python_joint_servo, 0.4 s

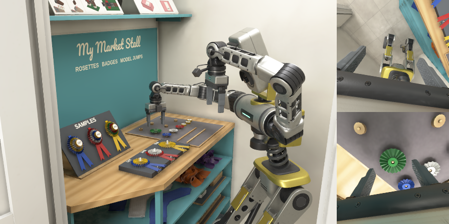R joints 79 79 -70 84 -93 99 77, 413 -507 927, 0 0 -100, -95 -31 0, 78. L joints 154 34 -110 100 143 -101 61, 314 135 1192, 0 0 -100, 0 -100 0, 110. Torso joints 347. Base. Camera 789 1346 1533, -23 -93 -27, -97 24 0
right.servo_j([1.372, 1.374, -1.214, 1.469, -1.627, 1.723, 1.338])
right.gripper.move(0.078)
left.servo_j([2.689, 0.599, -1.923, 1.739, 2.503, -1.766, 1.068])
left.gripper.move(0.110)
torso.move(0.347)
base.move(0.000, 0.000, 0.000)

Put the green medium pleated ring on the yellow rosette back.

right.servo_j([1.360, 1.376, -1.219, 1.471, -1.629, 1.706, 1.340])
